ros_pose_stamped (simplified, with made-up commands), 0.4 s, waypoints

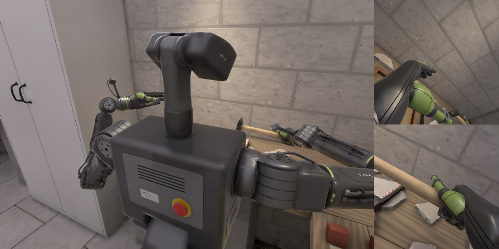R 538 -204 122, 30 31 -90, 94 4 33, 0, tips 65 97 77, 21 34 65, 6 34 56, -11 33 52, -28 41 69. L 404 316 322, 35 -94 0, -93 -35 6, 96, tips 15 12 123, 21 -106 124, 4 -106 125, -13 -107 122, -28 -104 102. Base. Camera -377 -230 603, 81 42 -41, 45 -89 -2
right_pose: {position: {x: 0.5376, y: -0.2043, z: 0.1218}, orientation: {x: 0.658, y: 0.720, z: 0.222, w: 0.004}}
right_gripper: {position: 0.0000}
right_thumb: {thumb_x: 0.0651, thumb_y: 0.0968, thumb_z: 0.0771}
right_index: {index_x: 0.0215, index_y: 0.0340, index_z: 0.0653}
right_middle: {middle_x: 0.0058, middle_y: 0.0345, middle_z: 0.0562}
right_ring: {ring_x: -0.0113, ring_y: 0.0329, ring_z: 0.0518}
right_little: {little_x: -0.0280, little_y: 0.0415, little_z: 0.0687}
left_pose: {position: {x: 0.4045, y: 0.3156, z: 0.3225}, orientation: {x: 0.594, y: -0.386, z: 0.569, w: 0.418}}
left_gripper: {position: 0.0960}
left_thumb: {thumb_x: 0.0150, thumb_y: 0.0120, thumb_z: 0.1231}
left_index: {index_x: 0.0211, index_y: -0.1056, index_z: 0.1242}
left_middle: {middle_x: 0.0040, middle_y: -0.1062, middle_z: 0.1253}
left_ring: {ring_x: -0.0126, ring_y: -0.1069, ring_z: 0.1215}
left_little: {little_x: -0.0281, little_y: -0.1044, little_z: 0.1022}
base: {forward: 0.0000, left: 0.0000, turn_left: 0.000}

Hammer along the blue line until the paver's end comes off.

right_pose: {position: {x: 0.5367, y: -0.2048, z: 0.1244}, orientation: {x: 0.657, y: 0.719, z: 0.226, w: 0.001}}
right_thumb: {thumb_x: 0.0649, thumb_y: 0.0958, thumb_z: 0.0793}
right_index: {index_x: 0.0218, index_y: 0.0346, index_z: 0.0615}
right_middle: {middle_x: 0.0056, middle_y: 0.0371, middle_z: 0.0558}
right_ring: {ring_x: -0.0115, ring_y: 0.0338, ring_z: 0.0486}
right_little: {little_x: -0.0283, little_y: 0.0422, little_z: 0.0672}
left_pose: {position: {x: 0.4043, y: 0.3155, z: 0.3226}, orientation: {x: 0.595, y: -0.386, z: 0.568, w: 0.418}}
base: {forward: 0.0000, left: -0.0001, turn_left: 0.000}
